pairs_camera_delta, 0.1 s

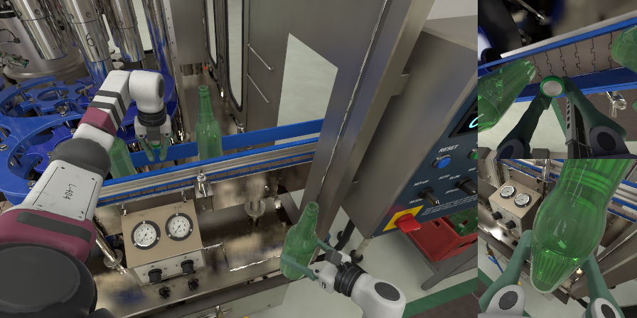R 152 228 647, -65 -27 71, 74 -46 49, 78. L -234 -12 719, -12 74 66, 96 -9 28, 12. Head 29 43. Camera 1591, 0 -73 -68

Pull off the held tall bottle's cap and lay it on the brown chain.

R: position x=+0 y=-1 z=-2 rotation rx=+0.1 ry=+0.0 rz=+0.0 grip=-10 | L: position x=-3 y=+30 z=+29 rotation rx=+0.3 ry=-0.2 rz=+0.2 grip=-11 | head pan=+0.1 tilt=-0.1
